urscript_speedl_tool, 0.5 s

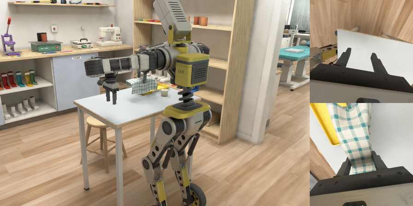R -86 514 1891, -5 100 5, 65 7 -75, 58. L -252 541 1495, 0 100 0, -65 0 76, 60. Base. Camera 651, 1 34 94, 100 -3 0

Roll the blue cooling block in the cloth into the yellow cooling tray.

speedl(in_tool([0.166, -0.164, 0.021, 0.12, -0.01, -0.02]), a=5) # right
rq_move(143) # right
speedl(in_tool([0.000, 0.000, 0.000, 0.00, 0.00, 0.00]), a=5) # left
rq_move(116) # left
set_base([0.000, 0.000, 0.000])
